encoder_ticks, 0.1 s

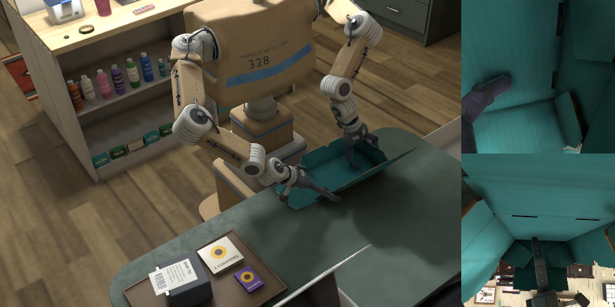R joints 79 33 -116 83 -13 24 -32, 429 -79 29, 3 79 -62, -100 3 0, 126, tips 0 -98 129, 0 96 134. L joints 99 -14 -129 75 -67 3 86, 438 113 27, 21 26 -94, 2 96 27, 65, tips 0 47 146, 0 -34 146. Torso joints 413. Base. Camera 1356 -911 1196, -67 38 -64, 55 83 -9
2949,2428,731,2990,1898,2317,1686,126,0,-98,129,0,96,134,3172,1893,575,2897,1286,2082,3028,65,0,47,146,0,-34,146,413,0,0,2048

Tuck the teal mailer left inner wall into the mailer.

2958,2433,732,3001,1891,2319,1689,126,0,-94,132,0,93,136,3170,1890,573,2893,1286,2084,3026,102,0,61,145,0,-59,146,413,0,0,2048
